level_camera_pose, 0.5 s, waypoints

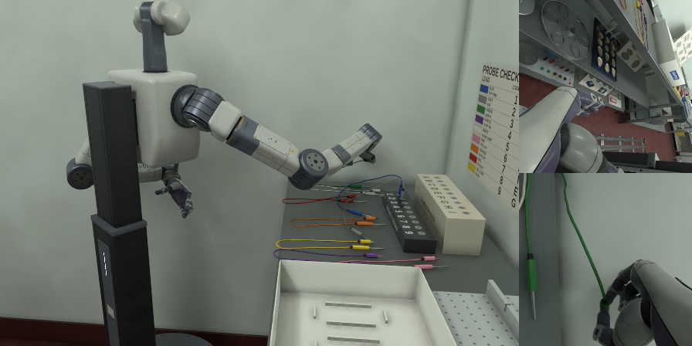R 423 483 1639, 59 69 42, -49 -11 86, 2, tips 17 33 107, 18 57 108, 6 45 63, -10 42 56, -22 42 50. L -299 576 1449, -24 3 -97, -87 -46 20, 96, tips 15 12 123, 21 -106 124, 4 -106 125, -13 -107 122, -28 -104 102. Base. Camera 591, 0 31 95, 100 -1 0
R606621660559569542451489586002t500500500i500500500m500500500r500500500l500500500 L425644612476503403413454520096t500500500i500500500m500500500r500500500l500500500 B500500500

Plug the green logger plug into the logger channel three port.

R608603640543587526497473596000t502510494i502491495
